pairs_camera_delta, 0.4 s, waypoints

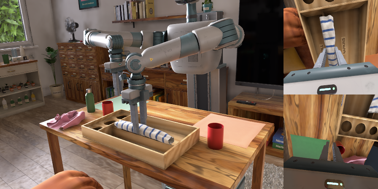R -117 -9 1238, 6 96 28, -64 25 -73, 16. L -7 133 937, 6 96 28, 64 -25 72, 35. Base. Camera 460, -6 -96 -28

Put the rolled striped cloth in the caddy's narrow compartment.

R: position x=+0 y=+0 z=+0 | L: position x=-21 y=+11 z=-24 rotation rx=-0.2 ry=+0.0 rz=+0.2 grip=-2 | base forward=+0 left=+0 turn_left=+0.0
